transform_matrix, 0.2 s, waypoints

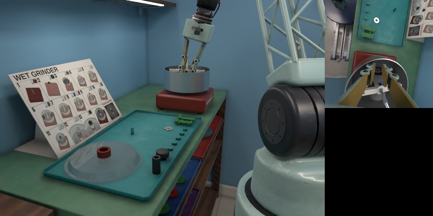R 461 -630 188, 26 3 -97, 97 2 26, 26. Base. Camera 118 536 408, 35 -88 -31, -93 -37 0
matrix: -0.027 0.966 0.259 0.461 0.999 0.020 0.030 -0.630 0.024 0.259 -0.966 0.188; gripper: 0.026
base: 0.000 0.000 0.000

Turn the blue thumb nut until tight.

matrix: -0.028 0.997 0.069 0.473 0.997 0.023 0.069 -0.630 0.068 0.070 -0.995 0.193; gripper: 0.036
